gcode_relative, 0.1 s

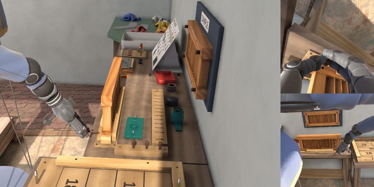R 656 -369 25, 49 26 -83, -53 84 -6, 0, tips 0 -12 174, 15 -2 173, -15 15 178. Base. Camera 910 -1468 698, -3 91 -41, 100 5 4

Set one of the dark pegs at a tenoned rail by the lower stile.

G91 G1 X1.7 Y0.8 Z-1.8
